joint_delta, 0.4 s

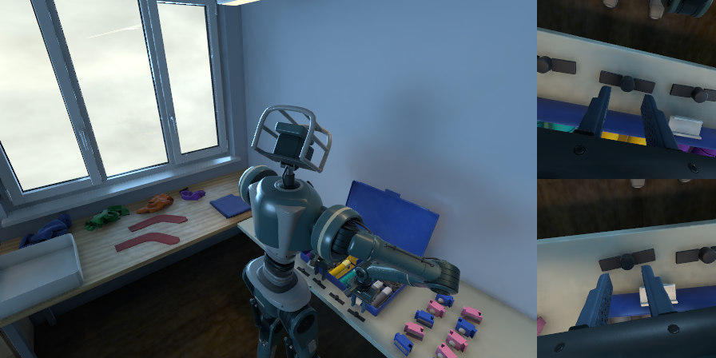R joints 66 54 -125 124 41 -58 83, 244 -221 59, 1 1 -100, -12 99 0, 35. L joints 67 9 -121 106 56 -66 110, 248 2 60, -1 0 -100, 1 100 0, 36. Torso joints 502. Base. Camera -546 -633 1064, 55 71 -44, 79 -61 -1

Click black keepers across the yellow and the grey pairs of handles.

R452467505433474534507500 L458489484437479528474500 B500500500
